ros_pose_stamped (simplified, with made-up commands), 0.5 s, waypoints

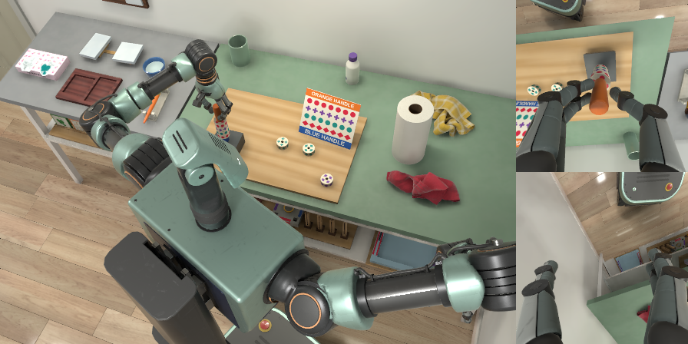R 374 -356 154, 0 0 -100, 0 100 0, 126, tips 0 -75 146, 12 74 147, -12 74 147. L 415 470 210, 0 0 -100, -24 97 0, 22, tips 0 20 145, 12 -19 147, -12 -20 147. Base. Camera -185 -492 1516, 33 45 -83, 68 -72 -12
right_pose: {position: {x: 0.3741, y: -0.3562, z: 0.1540}, orientation: {x: 0.000, y: -1.000, z: 0.000, w: 0.001}}
right_gripper: {position: 0.1261}
right_thumb: {thumb_x: 0.0000, thumb_y: -0.0749, thumb_z: 0.1456}
right_index: {index_x: 0.0115, index_y: 0.0736, index_z: 0.1467}
right_middle: {middle_x: -0.0115, middle_y: 0.0736, middle_z: 0.1467}
left_pose: {position: {x: 0.4149, y: 0.4697, z: 0.2096}, orientation: {x: 0.122, y: -0.993, z: 0.000, w: 0.000}}
left_gripper: {position: 0.0217}
left_thumb: {thumb_x: 0.0000, thumb_y: 0.0196, thumb_z: 0.1450}
left_index: {index_x: 0.0115, index_y: -0.0188, index_z: 0.1465}
left_middle: {middle_x: -0.0115, middle_y: -0.0196, middle_z: 0.1471}
base: {forward: 0.0000, left: 0.0000, turn_left: 0.000}

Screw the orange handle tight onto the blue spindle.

right_pose: {position: {x: 0.3743, y: -0.3562, z: 0.1539}, orientation: {x: 0.000, y: -1.000, z: 0.000, w: 0.001}}
left_pose: {position: {x: 0.4129, y: 0.4677, z: 0.2104}, orientation: {x: 0.638, y: -0.770, z: -0.001, w: 0.002}}
left_gripper: {position: 0.0231}
left_thumb: {thumb_x: 0.0000, thumb_y: 0.0206, thumb_z: 0.1450}
left_index: {index_x: 0.0115, index_y: -0.0189, index_z: 0.1465}
left_middle: {middle_x: -0.0115, middle_y: -0.0198, middle_z: 0.1471}
base: {forward: 0.0000, left: -0.0001, turn_left: 0.000}
